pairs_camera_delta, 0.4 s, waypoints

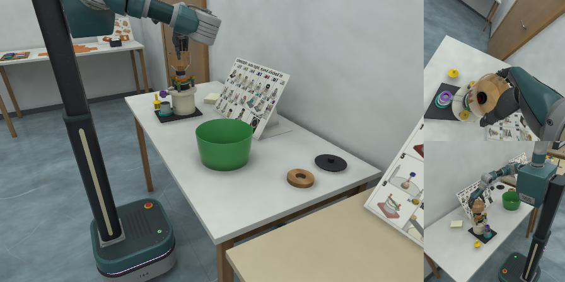R -162 -421 1376, 4 88 46, -11 -46 88, 96, tips 14 -15 122, 22 110 122, 5 106 125, -12 102 122, -28 98 106. Base. Camera 1333, -4 -88 -48

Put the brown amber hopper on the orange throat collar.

position x=+0 y=+1 z=-1 grip=-4 thumb thumb_x=-3 thumb_y=+15 thumb_z=+2 index index_x=-2 index_y=-17 index_z=+5 middle middle_x=+0 middle_y=-14 middle_z=+1 ring ring_x=+0 ring_y=-6 ring_z=+1 little little_x=+0 little_y=+1 little_z=-1 | base forward=+0 left=+0 turn_left=+0.0
